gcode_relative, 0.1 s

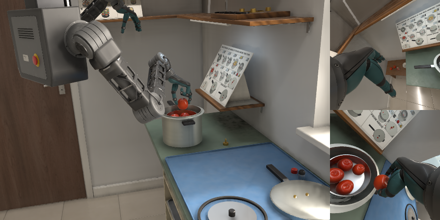R 534 -164 238, -12 -17 -98, 83 -56 0, 29, tips 15 16 124, 15 75 125, 7 45 63, -10 42 56. L 579 264 563, 0 0 -100, -100 0 0, 96, tips 15 12 123, 21 -106 124, 4 -106 125, -13 -107 122. Base. Camera -531 -1239 687, 63 71 -31, 74 -67 -6

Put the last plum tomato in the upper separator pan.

T1 G91 G1 X10.8 Y11.2 Z-11.6 A-0.1 B0.1 C1.0 S13.6
